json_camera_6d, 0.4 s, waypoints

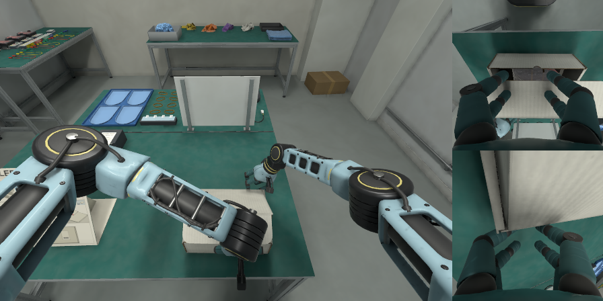R 109 143 796, -36 60 72, -93 -23 -28, 24, tips 18 -20 131, 19 20 131, -19 20 131, -19 -20 131. L 31 251 529, 0 48 88, -100 -1 1, 58, tips 18 37 131, 19 -37 131, -19 -37 131, -19 37 131. Base. Head 0 45. Camera 748, 0 -71 -71
{"right": {"position": [0.109, 0.143, 0.796], "rotation": [0.002, 0.768, -0.641, -0.934, -0.228, -0.276], "gripper": 0.024, "thumb": [0.018, -0.020, 0.131], "index": [0.019, 0.020, 0.131], "middle": [-0.019, 0.020, 0.131], "ring": [-0.019, -0.020, 0.131]}, "left": {"position": [0.031, 0.251, 0.529], "rotation": [-0.014, 0.875, -0.483, -1.000, -0.011, 0.008], "gripper": 0.058, "thumb": [0.018, 0.037, 0.131], "index": [0.019, -0.037, 0.131], "middle": [-0.019, -0.037, 0.131], "ring": [-0.019, 0.037, 0.131]}, "base": [0.000, 0.000, 0.000], "head": [0.001, 0.785]}

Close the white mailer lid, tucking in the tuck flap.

{"right": {"position": [0.110, 0.143, 0.796], "rotation": [0.002, 0.768, -0.641, -0.934, -0.227, -0.276], "gripper": 0.023, "thumb": [0.018, -0.019, 0.131], "index": [0.019, 0.020, 0.131], "middle": [-0.019, 0.020, 0.131], "ring": [-0.019, -0.021, 0.131]}, "left": {"position": [0.031, 0.256, 0.548], "rotation": [-0.012, 0.876, -0.482, -1.000, -0.010, 0.007], "gripper": 0.058, "thumb": [0.018, 0.038, 0.131], "index": [0.019, -0.038, 0.131], "middle": [-0.019, -0.038, 0.131], "ring": [-0.019, 0.038, 0.131]}, "base": [0.000, 0.000, 0.000], "head": [0.004, 0.787]}
